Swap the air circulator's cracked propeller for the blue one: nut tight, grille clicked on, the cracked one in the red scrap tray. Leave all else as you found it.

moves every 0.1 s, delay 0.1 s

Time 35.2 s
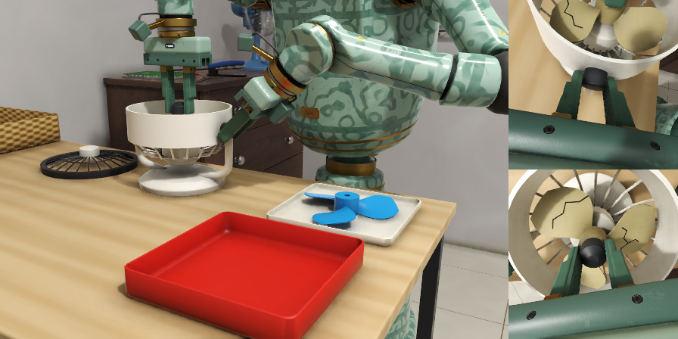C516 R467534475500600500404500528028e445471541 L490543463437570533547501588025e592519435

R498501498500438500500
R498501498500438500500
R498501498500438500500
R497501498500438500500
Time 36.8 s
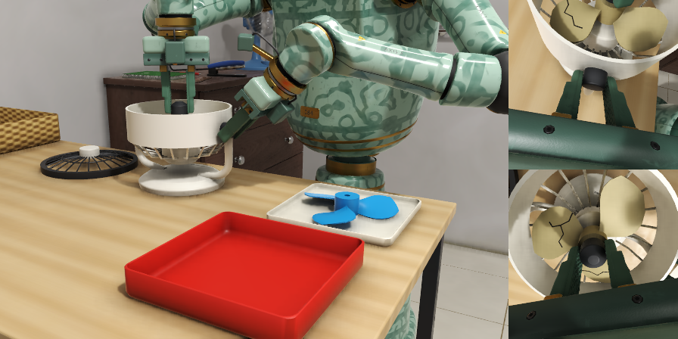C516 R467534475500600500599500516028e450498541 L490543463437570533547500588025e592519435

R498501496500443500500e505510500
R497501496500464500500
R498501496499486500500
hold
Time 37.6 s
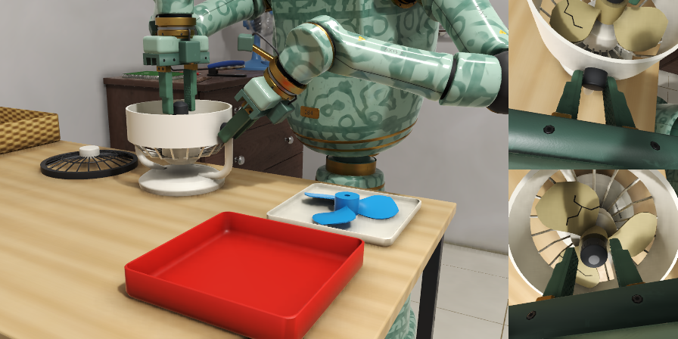C516 R467534475500600500569500572039e454504540 L490543463437570533547501588025e592519435

R498502497499549500500
R498502497499559500500
R499502497500561500500e486480506
R499502497500562499500
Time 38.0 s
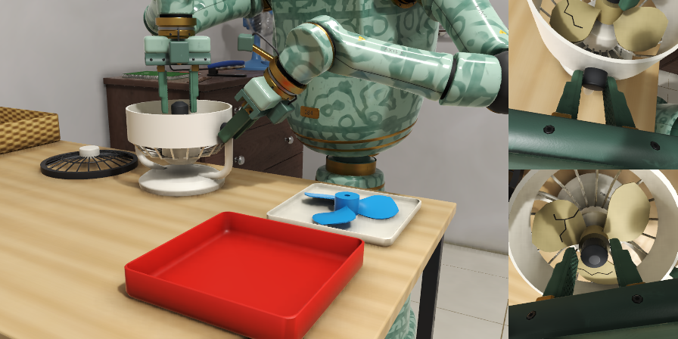C516 R467534475499600500599501512039e450499541 L490543463437570533547501588025e592519435

R499501497500561499500
R499501497500561500500
R498501497500562500500
R498501497500562500500
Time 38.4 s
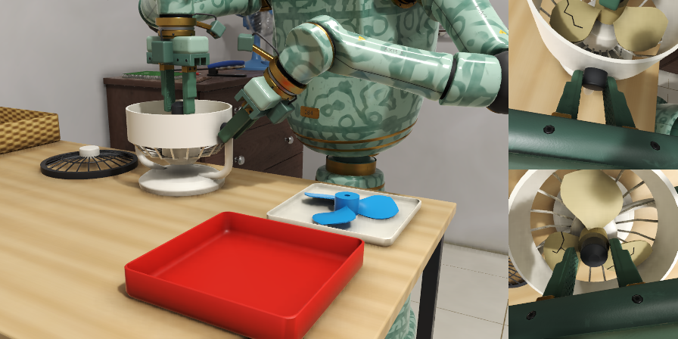C516 R467534475500600500571500429039e447492542 L490543463437570533547501588025e592519435

R499501497500561500500
R499502497500561500500
R499502497500561499500e493480504
R498501497500562499500
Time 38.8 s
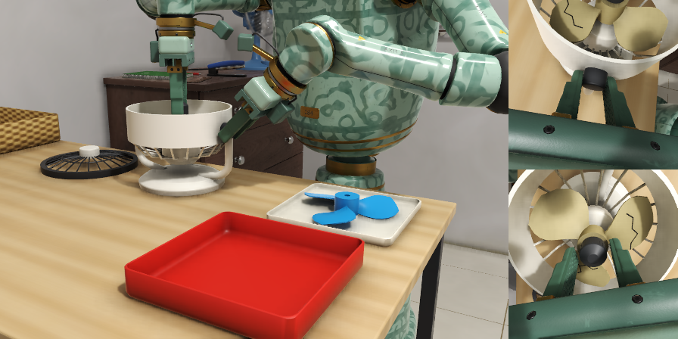C516 R467534475499600500489500401039e445485542 L490543463437570533547501588025e592519435

R498501498500562500500
R499501498501562500500
R499501497500561499500
R499501497500561500500
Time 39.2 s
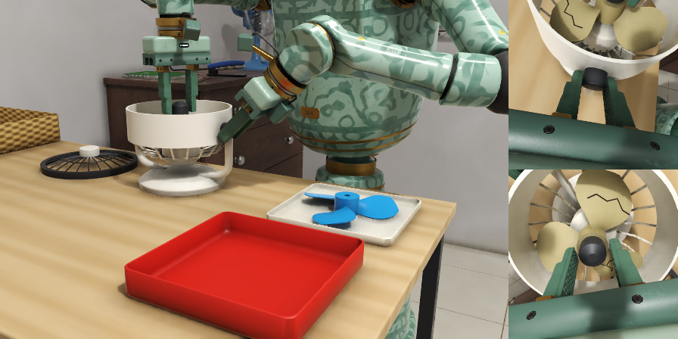C516 R467534475500600500415500447039e444479542 L490543463437570533547501588025e592519435

R499502498500562500500
R499502497500561500500
R499501497500561499500
R499501497500561499500
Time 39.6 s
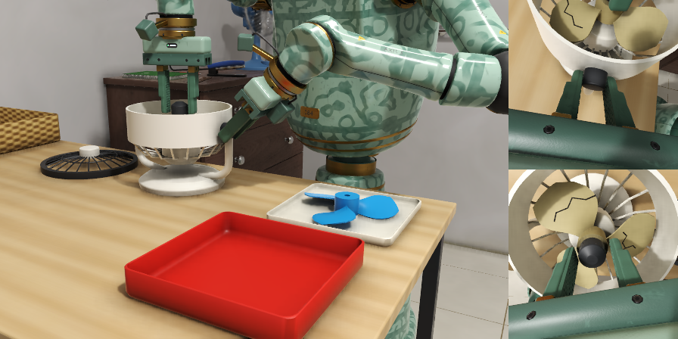C516 R467534475499600500405499532039e445471541 L490543463437570533547500588025e592519435

R499501498500557500483
R499501498500535500500
R498501497500507500500
R498501498500475499500
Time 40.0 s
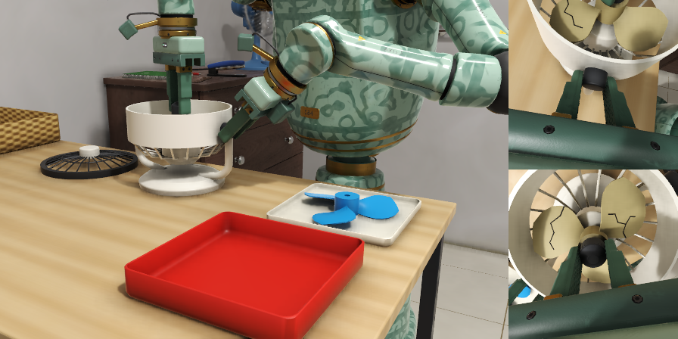C516 R467534475500600500444500583028e446465540 L490543463437570533547500588025e592519435

R498501498500451499500
R498501498500439500492
R498501498500437500500
R498501498500438500500
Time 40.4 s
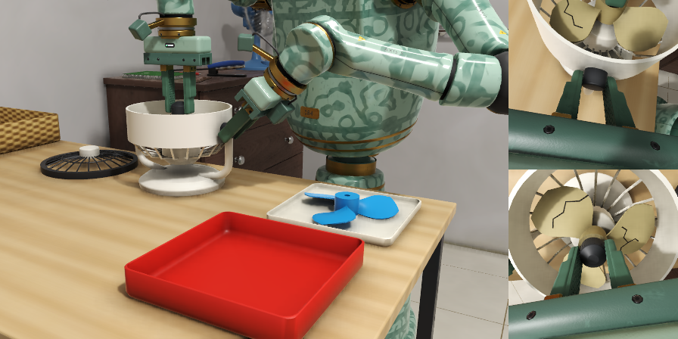C516 R467534475500600500404500528028e445470541 L490543463437570533547500588025e592519435

R498501498499438500500
R498501498500438500500
R497501498500438500500
R497501498500438500500
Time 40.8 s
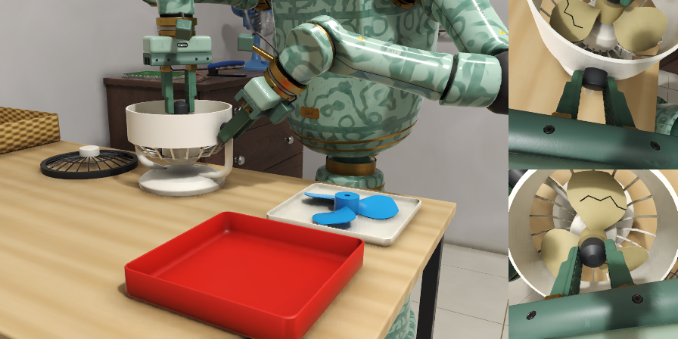C516 R467534475500600500418500443028e444478542 L490543463437570533547500588025e592519435

R497501498500438500500
R498501498500439500500
R498501498500438500500
R498501498500438500500
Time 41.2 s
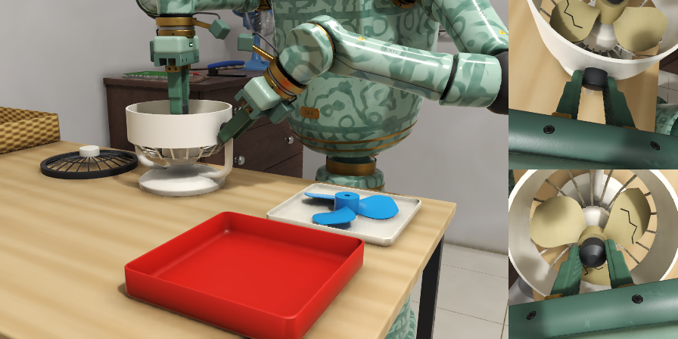C516 R467534475500600500494500400028e445485542 L490543463437570533547501588025e592519435

R497501497500438500500
R497501497500438500500
R497501497500438500500
R498502498499439500500
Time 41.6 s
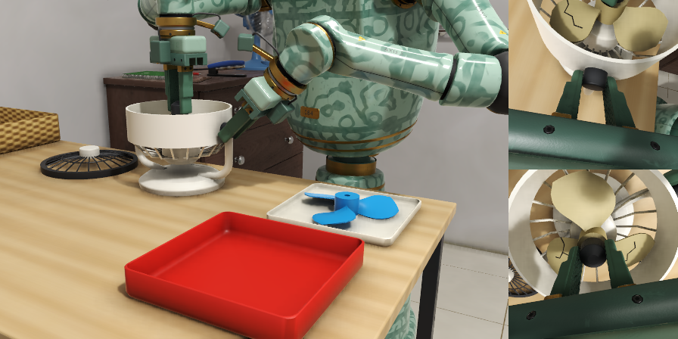C516 R467534475500600500575500433028e447491542 L490543463437570533547500588025e592519435

R498502497499439500500e502513503
R497502497500439500500
R497502497500438500500
R497502497500438500500e504512502
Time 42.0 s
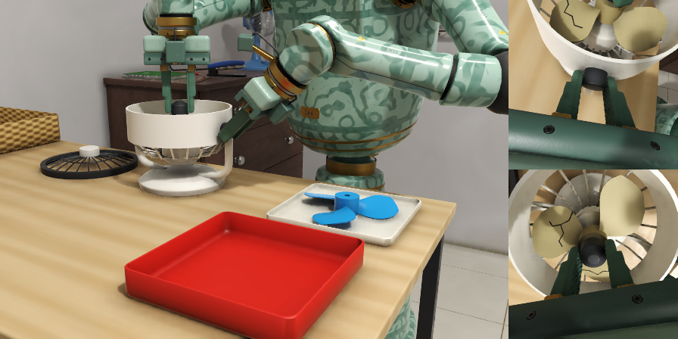C516 R467534475500600500599500517028e450498541 L490543463437570533547500588025e592519435

R497502497500443500500
R497502496500464500500
R497502497500486499500
hold
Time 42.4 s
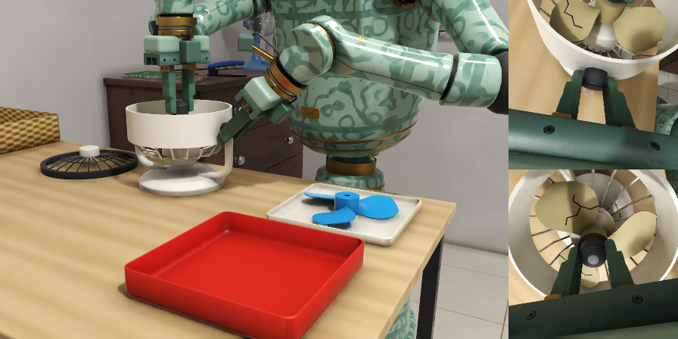C516 R467534475500600500568500573028e453504540 L490543463437570533547500588025e592519435

hold
R497502497500503500511
R497502497500508500500
R498501497500528500500
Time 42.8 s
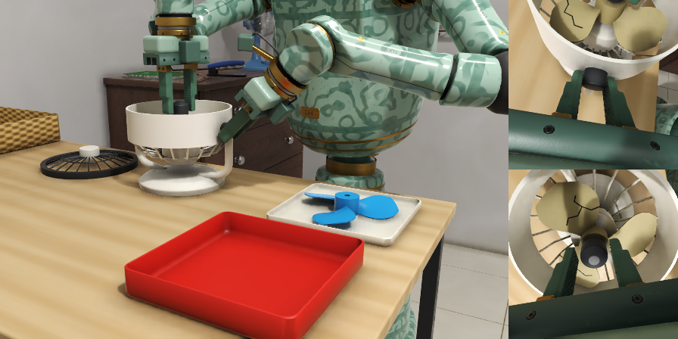C516 R467534475500600500569500572039e453504540 L490543463437570533547500588025e592519435

R499501496500549500500
R499502497500559500500e486480506
R499502497500561499500
R499501497500562499500
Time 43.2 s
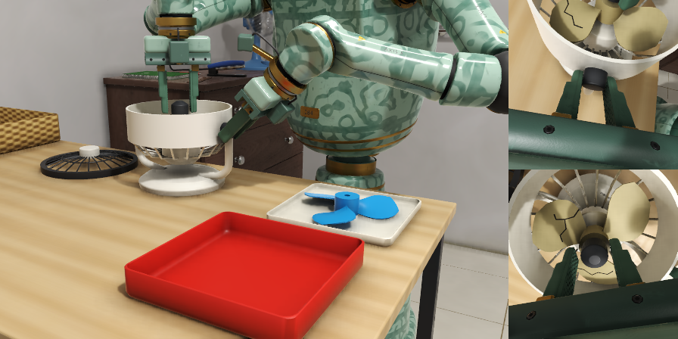C516 R467534475499600500599500512039e450499541 L490543463437570533547500588025e592519435

R499501497500562500500
R499501497500562500500
R498502497500562500500
R498502497500561500500
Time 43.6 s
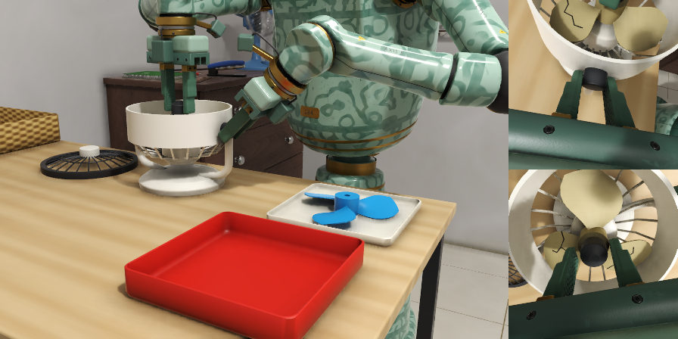C516 R467534475500600500571500429039e447492542 L490543463437570533547500588025e592519435

R499501497500561500500e492480504
R499501498500561500500
R499501498500562499500
R499501497500561499500
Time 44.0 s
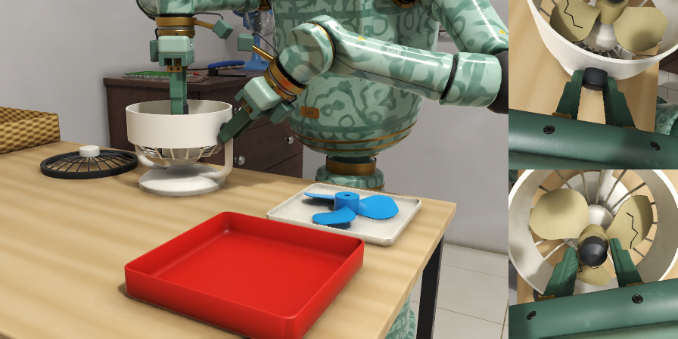C516 R467534475500600500489500401039e445486542 L490544463437570533547500588025e592519435

R498501497500561500500
R498501497500562500500
R499501498500561500500
R499502498500561499500
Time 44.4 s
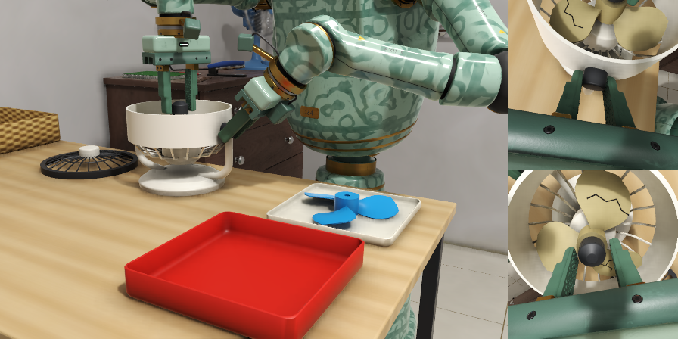C516 R467534475500600500415499447039e444478542 L490544463437570533547500588025e592519435

R499502497500561499500
R498501497501561500500
R499501497501562500500
R499501497500562500500
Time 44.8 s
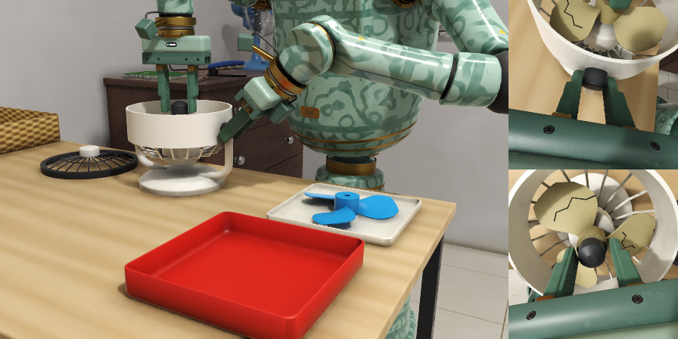C516 R467534475500600500405499532039e445471541 L490544463437570533547500588025e592519435

R499501498499557500483
R499501498500535499500
R499502498500507499500
R498502498500474500500
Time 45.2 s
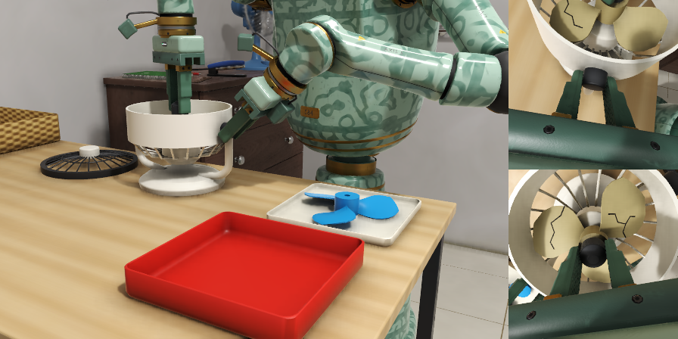C516 R467534475500600500444500583029e446465540 L490543463437570533547500588025e592519435

R498502498500451500500
R498501498500440500491
R498501498500437500500
R498502498500437500500
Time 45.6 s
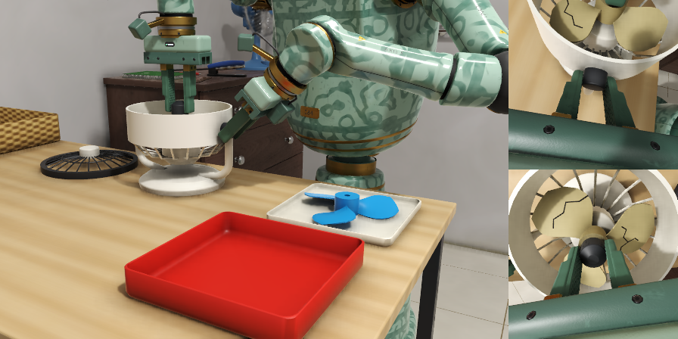C516 R467534475500600500404500529029e445470541 L490543463437570533547500588025e592519435

R498502498500437500500
R497502498500437500500
R497502498500437500500
R497502498500438500500
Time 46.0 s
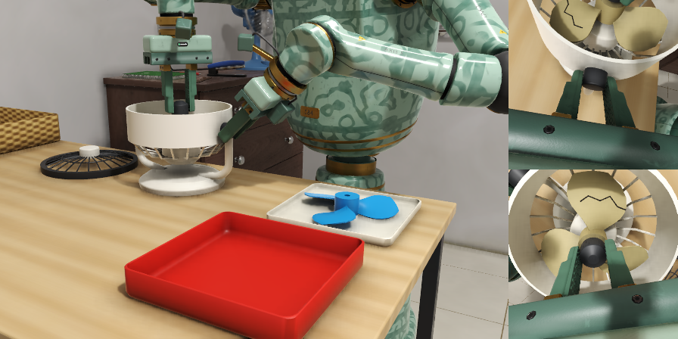C516 R468534475500600500418500443029e445477541 L490543463437570533547500588025e592519435

R497502498500438500500
R497502498500438500500
R497502498500438500500
R497502498500438500500
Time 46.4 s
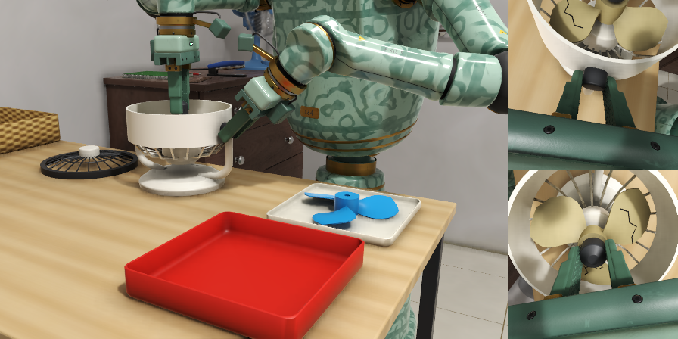C516 R468534475500600500494500400029e445484542 L490543463437570533547500588025e592519435

R497502498500438500500
R497502497500437500500
R497502497500437500500
R497501497500438500500e502512502
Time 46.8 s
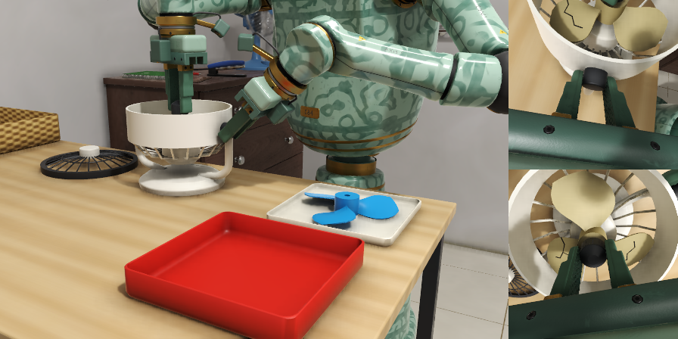C516 R467534475500600500574500433029e446491542 L490543463437570533547500588025e592519435

R497500497500438500500
R497500497500439500500
R498500497499439500500
R498500497499439500500
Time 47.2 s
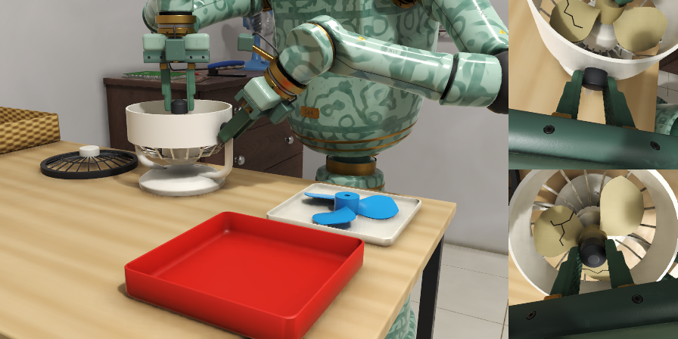C516 R467533475500600500599500516029e450497541 L490543463437570533547500588025e592519435

R498500496500442500500e505510500
R497501496500463500500e502505501
hold
hold
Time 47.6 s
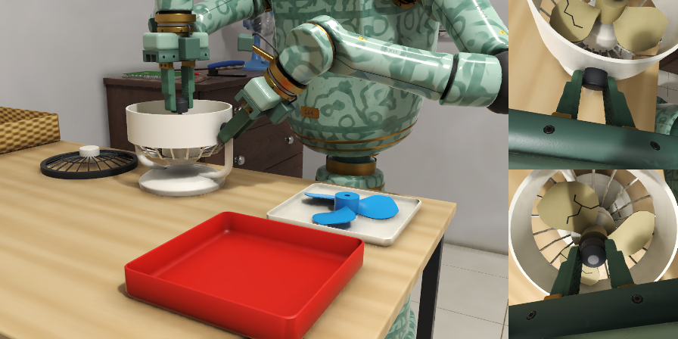C516 R467533475500600500568500574029e453503540 L490543463437570533547500588025e592519435

R498502497500500500500
hold
R498501497 L498501497500498499530
R498496496
R498490496
R497481497
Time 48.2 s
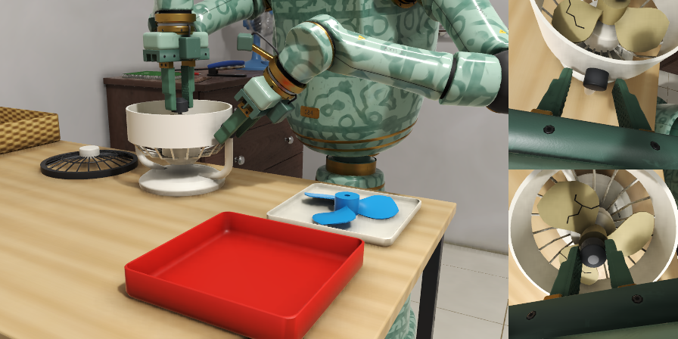C516 R467532475500600500567500574029e453502540 L490543463437571533546500589055e592518435

R496475499500501500500 L500501498500500500500
R488477503500505500500 L508491494
R478484509500509500500 L516481490
R467493516500513499500 L515475490498497497500
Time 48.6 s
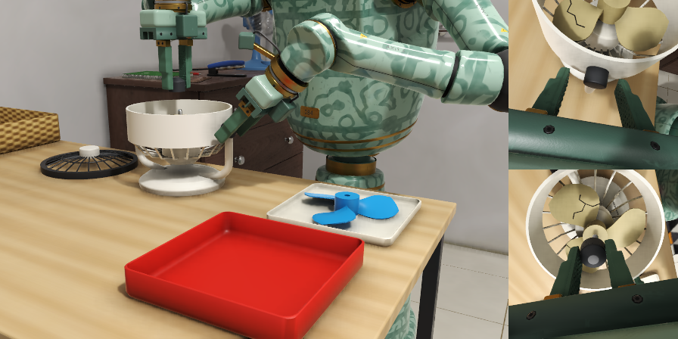C516 R465522476500600500569500572029e449494540 L491542462437571532546500589055e594517434

R459499521500516499500 L509474493497493493500
R454501523500517500500 L501473497496490489500
R454501523500517500500e477494535 L496473500496488487500
R454501523500518500500e479493535 L490475503496486486500
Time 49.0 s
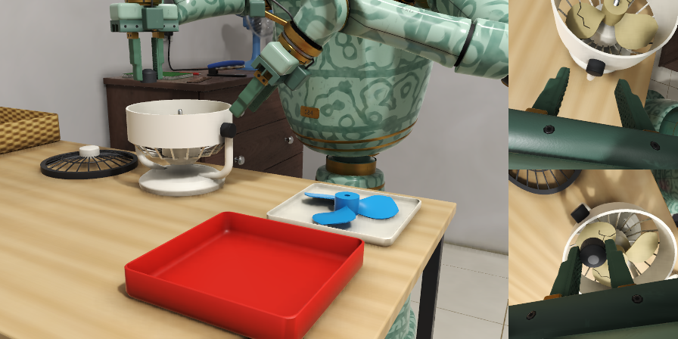C516 R450520485500600500583500555029e440491551 L496530460441577524538500593055e594508429

R454502523500518501500 L484481507496486485500
R454501523500518501500 L475490513497486485500
R454501523500518500500 L467498518498486485500
R453501523500518500500 L460503523498486485500
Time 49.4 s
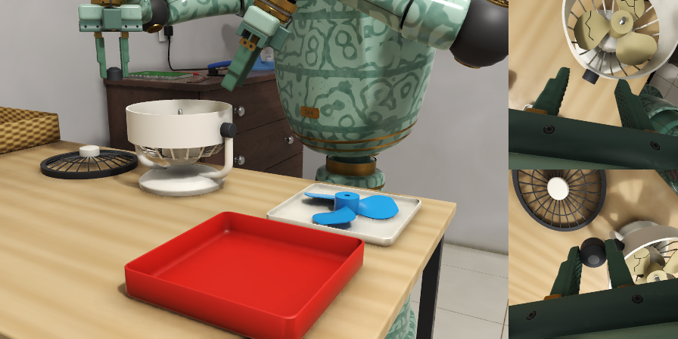C516 R432520496500600500595500532029e434491562 L490522463455589509519500598055e572500425

R456501521500516501500 L457505525498487486500
R471501513500510501500 L461506523499491490500e447480518
L469505517500495495500
L482504508
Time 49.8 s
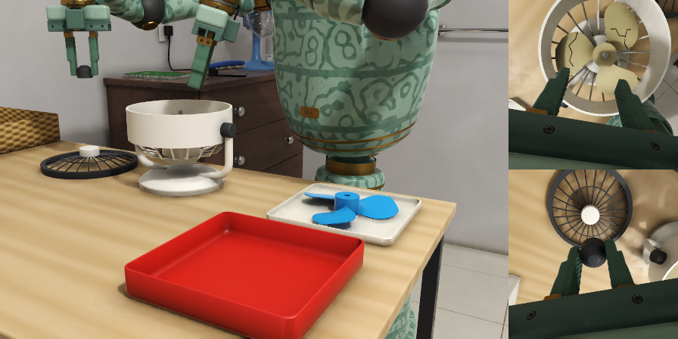C516 R416520506501600500599499511029e431490569 L474523473473596499501501600055e544492432

hold
hold
L498501500
hold
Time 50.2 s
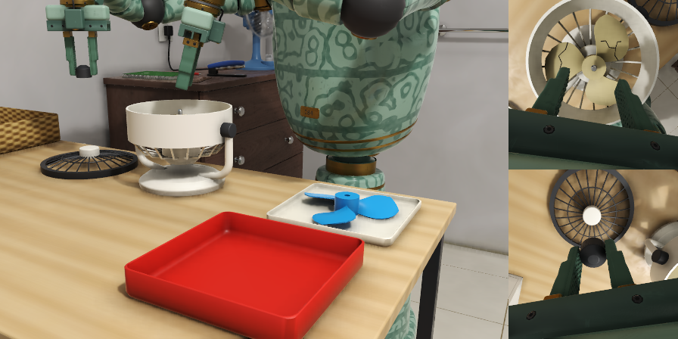C516 R416520506500600500599500510029e431490569 L470524475474597499499501600055e539492434

hold
hold
R496502498 L497502500
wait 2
L498501499
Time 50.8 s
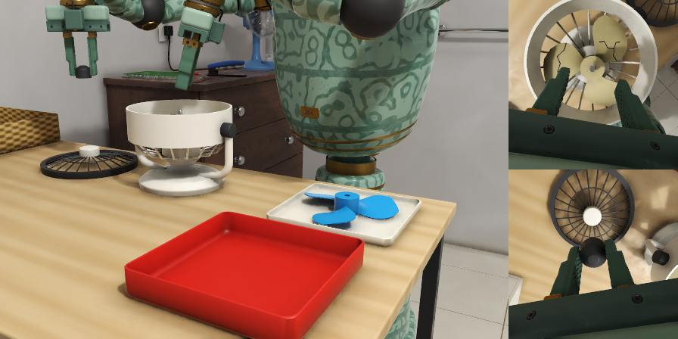C516 R415520506500600500599500510029e431490569 L470524475474597499500501600055e539492434

hold
L497508499
L496520499501501500500
L495527499
L494526499
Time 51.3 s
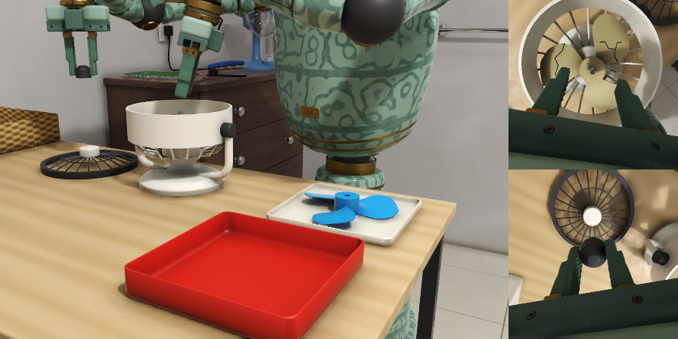C516 R415520506500600500599500510029e431490569 L469529475474597500500500600055e539495435

L494523499
L495519500
L496513499
L496508499
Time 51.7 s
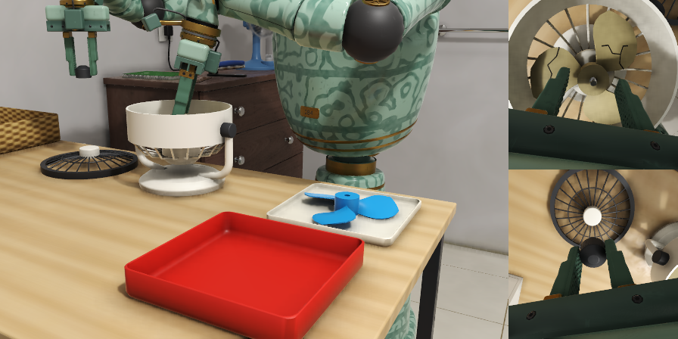C516 R415520506500600500599500510029e431490569 L468537475474597500500500600055e540501437

hold
hold
L498502499500500500473
hold
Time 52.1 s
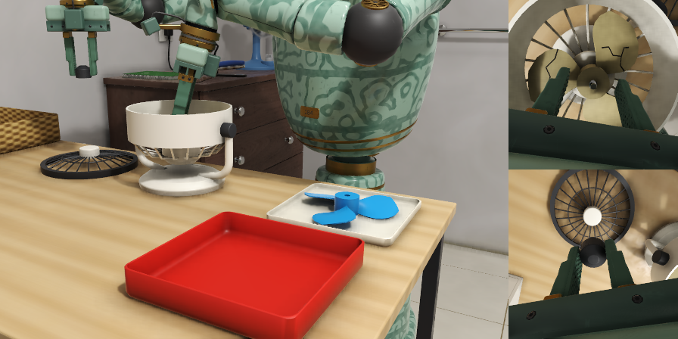C516 R415520506500600500599500510029e431490569 L468538475474597500500500600055e540502437

hold
hold
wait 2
L498493499500500500490e500491496
L498484499e498485495
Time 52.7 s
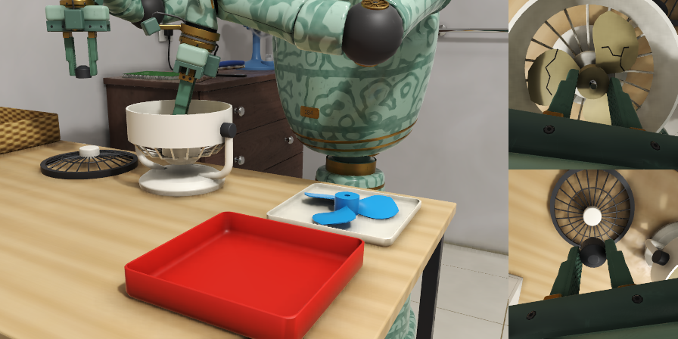C516 R415520506500600500599500510029e431490569 L468538475474597500500500600036e540502437

L498479499e498480493
L498478498500499500500
L499476496500495499500
L500474491501491499500
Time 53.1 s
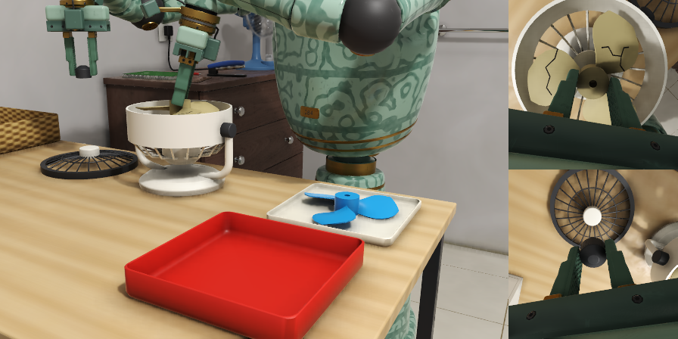C516 R415520506500600500599500510029e431490569 L468530475474596500500500600035e539497436

L506482475501489500500
L511494460500488500500
L514501451500487500500e533492480
L514502449500487500500e534494482
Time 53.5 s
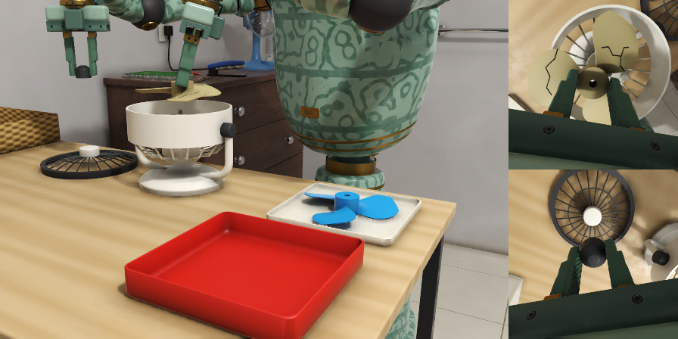C516 R415520506500600500599500510029e431490569 L471522466474597496485500599035e543490431

L515502449500487500500e535493483
L515502448500487500500e535492485
L515503448500486500500e534492487
L515504448500487500500e532493489
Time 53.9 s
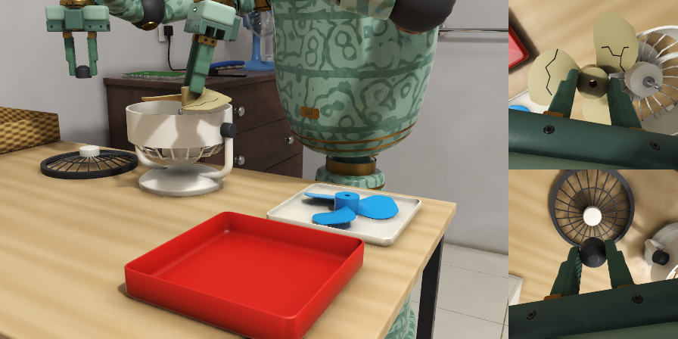C516 R415520506500600500599500510029e431490569 L478522445475597492466499594035e555490426

L515507448499487500500e531495491
L515511450499487500500e530497493
L514515451500487500500
L514519452500487500500
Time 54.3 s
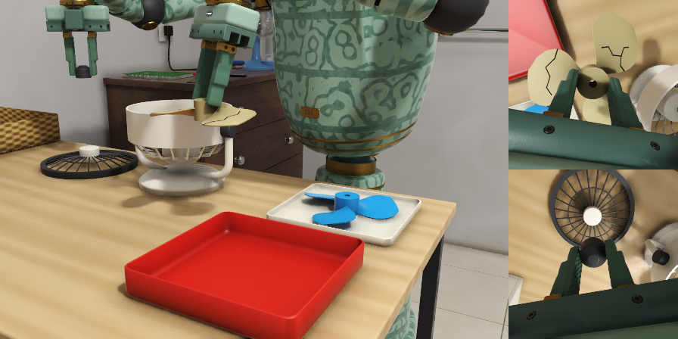C516 R415520506500600500599500510029e431490569 L485525424478597487449500586035e564490423

L514522452500487500500
L514523452499487500500
L514522451499487500500
L514522451499486500500
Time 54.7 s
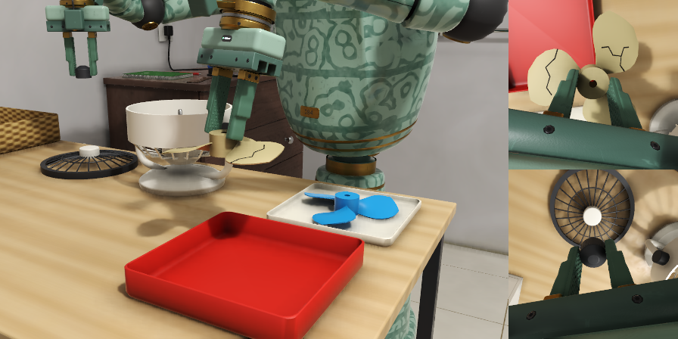C516 R415520506500600500599500510029e431490569 L492533404481597484434499575035e570493423

L513523452500486500500
L512525455500488500500
L508528467499492501500
L502529481499495501500
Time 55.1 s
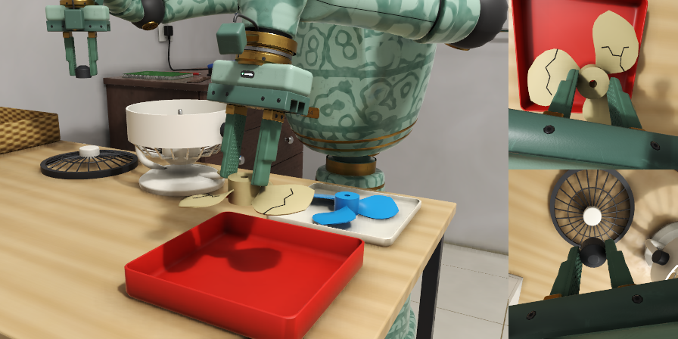C516 R415520506500600500599500510029e431490569 L499542385485597481421500561035e570495424

L499520491
hold
hold
hold
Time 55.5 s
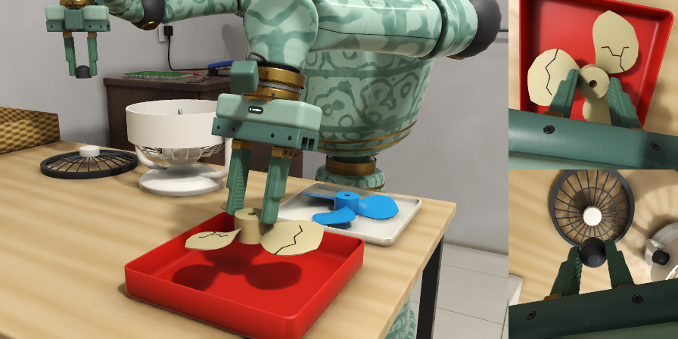C516 R415520506500600500599500510029e431490569 L501550381485597479418500557035e569498425

hold
hold
L498503497
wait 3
L498514499
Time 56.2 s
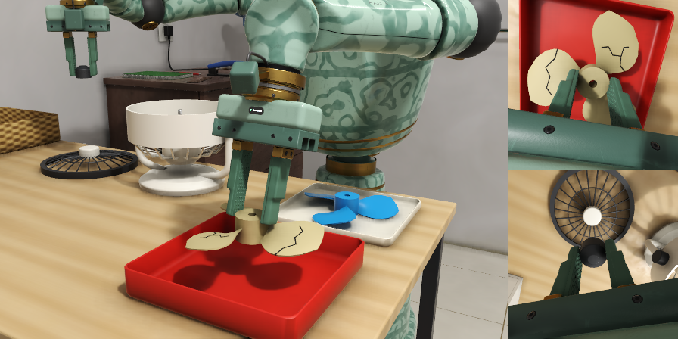C516 R415520506500600500599500510029e431490569 L501550381485597479418500557035e569498425

L499525501
L499527500
L498522498
L497518497
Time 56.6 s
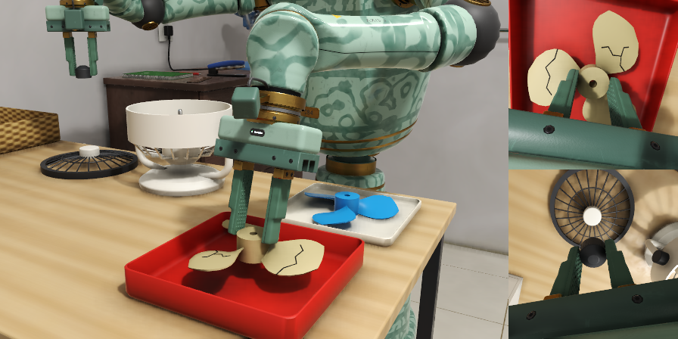C516 R415520506500600500599500510029e431490569 L501557382485597479418500557035e569501426

L497514497
L498509497
hold
hold
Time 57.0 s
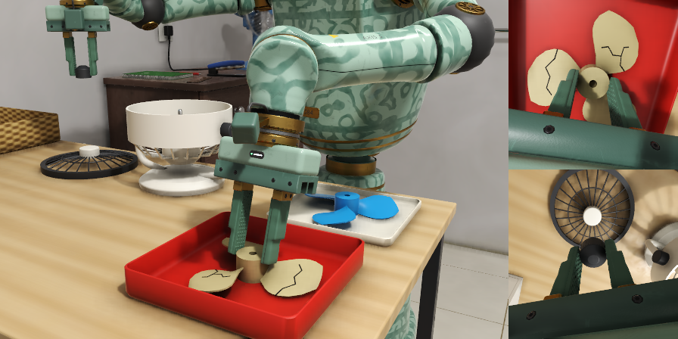C516 R415520506500600500599500510029e431490569 L501562382485597479418500557035e568503427

L498503496500500499519
hold
hold
hold
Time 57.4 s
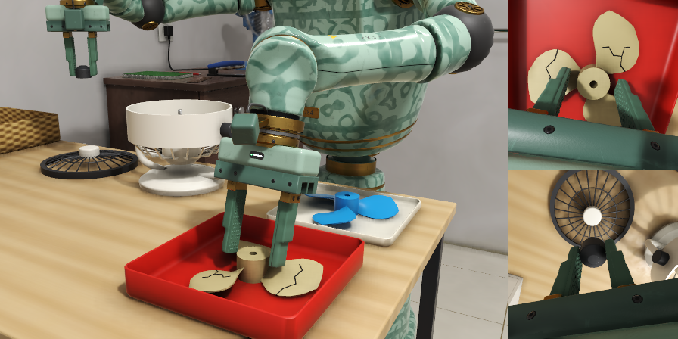C516 R415520506500600500599500510029e431490569 L501562382486597479418500557054e568503427

L497492498501505500500
L498474499503513498500
L503466506504519497500
L510472516504521496500
